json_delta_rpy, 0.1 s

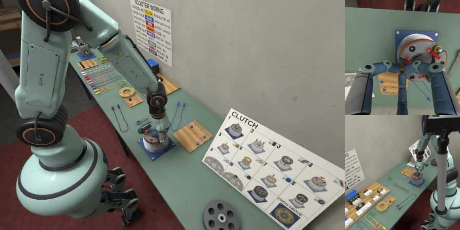R 329 -144 118, -1 0 -100, 45 89 0, 9, tips 0 -13 132, 11 6 131, -10 5 132. Base. Camera 109 -535 736, 41 55 -73, 79 -61 -2

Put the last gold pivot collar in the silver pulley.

{"arm": {"position": {"x": 0.2, "y": 1.1, "z": -1.8}, "grip": 0.00}}
